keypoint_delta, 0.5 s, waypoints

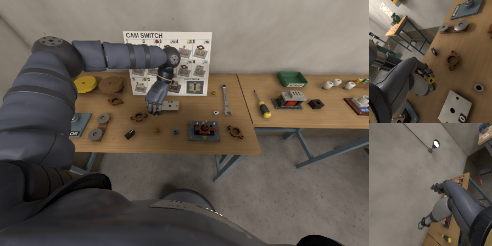R 504 66 121, -20 4 98, 98 0 20, 96, tips 15 -12 123, 21 106 124, 4 106 125, -13 107 122, -28 104 102. L -125 457 389, 0 100 0, 60 0 80, 16, tips 15 -31 124, 21 -59 124, 4 -66 125, -12 -59 121, -28 -61 109. Head 14 56. Camera 1393, 0 83 56, 100 0 0

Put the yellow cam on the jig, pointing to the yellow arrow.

R501500500500500500500500500 L605439463492499487513499509t500487496i500505499m501508498r500500500l500500500 E499500
